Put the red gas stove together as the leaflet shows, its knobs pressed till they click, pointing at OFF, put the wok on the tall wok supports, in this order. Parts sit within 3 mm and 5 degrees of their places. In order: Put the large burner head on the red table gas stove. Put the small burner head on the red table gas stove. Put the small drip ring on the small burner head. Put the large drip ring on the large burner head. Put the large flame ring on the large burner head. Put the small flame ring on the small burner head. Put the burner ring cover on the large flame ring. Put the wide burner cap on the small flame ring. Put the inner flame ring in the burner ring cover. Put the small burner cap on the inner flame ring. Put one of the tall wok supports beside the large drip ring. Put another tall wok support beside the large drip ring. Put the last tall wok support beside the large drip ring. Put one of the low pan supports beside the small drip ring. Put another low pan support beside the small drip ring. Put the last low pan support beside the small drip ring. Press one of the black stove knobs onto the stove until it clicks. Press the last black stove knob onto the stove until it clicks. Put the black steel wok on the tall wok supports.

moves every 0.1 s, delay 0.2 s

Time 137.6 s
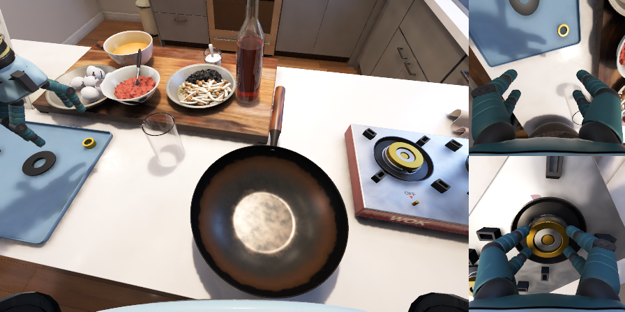C555 R662611320500600500562500421052t519468631i519536631m481535631r481468631e627549252 L405583333500600500541500591088t519552631i519448631m481448631r481552631e378549264 E500555

R500496499i500512500 L443529504500496500500
R500487498t500493500i500505500m500506500r500491500 L441533504501488500500
R498477499500502500500r500497500 L440535504501480501500
R493464500500506500500 L442538504501473501500
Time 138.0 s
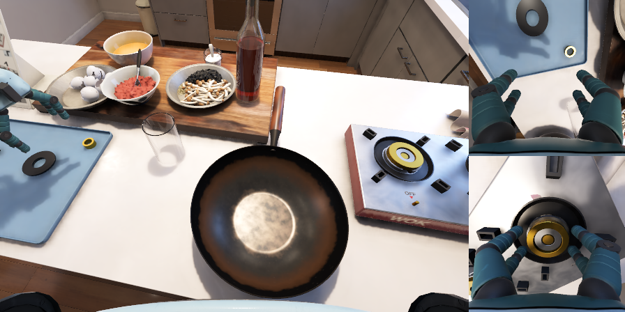C555 R662611320500600500562500421074t519456631i519546631m481545631r481457631e627549252 L389591334501600499538501592088t519552631i519448631m481448631r481552631e377551261 E500555

R486455502500512500500 L445540504501470501500
R473452505500517500500 L452542503501471501500
R460454509500520500500 L460542502501473502500
R448460512500521500500e499491501 L472538501500480502500
